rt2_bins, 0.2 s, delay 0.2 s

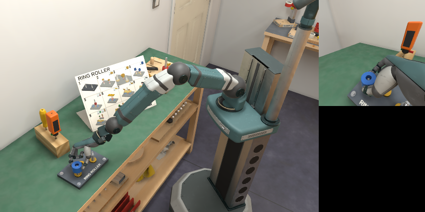R 840 50 74, 41 50 -77, 77 -64 0, 23, tips 16 20 124, 16 72 125, 6 45 63. Base. Camera 912 993 1133, -33 -71 -62, -92 38 7

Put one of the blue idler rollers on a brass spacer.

0 128 128 120 128 128 128 234 128 128 128 128 128 128 128 128 128 128 128 128
